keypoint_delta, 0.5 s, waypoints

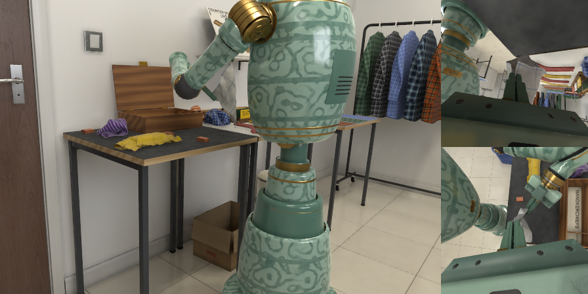R 44 -50 1550, -23 84 -49, -90 1 43, 2. L -25 121 1512, 73 68 11, -16 1 99, 2. Base. Camera 1094, 1 22 98, 100 -4 0

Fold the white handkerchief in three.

R522506492471507524474507543 L505476483471520520479520513 B500500500
